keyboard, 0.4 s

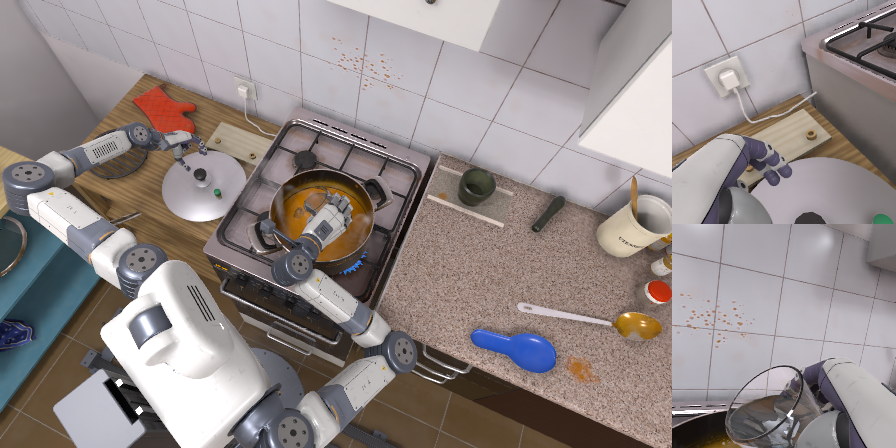R 17 961 526, 4 71 71, 73 -50 46, 59, tips 16 12 125, 20 84 125, 4 87 125, -12 87 121, -27 83 110. L -408 1182 817, 30 94 -17, -50 0 -86, 60, tips 15 -9 124, 24 -84 125, 6 -85 125, -10 -40 66, -21 -39 59. Base. Camera 1326, 4 89 45, 100 -5 0

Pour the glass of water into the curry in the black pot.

R> a2 f6 k2 l6 x15
